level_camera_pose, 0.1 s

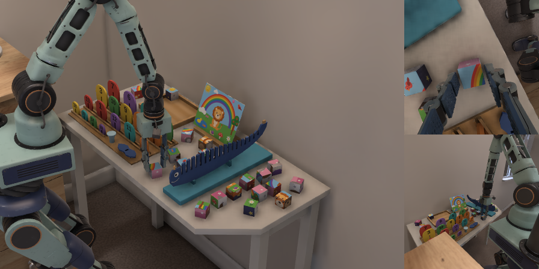R -136 1261 1733, -1 100 0, -91 -1 -41, 44. Base. Camera 1312, 1 55 83, 100 -1 0
R466815683499600500409499459044 B500500500

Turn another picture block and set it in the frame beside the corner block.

R466816683499600500409500459044
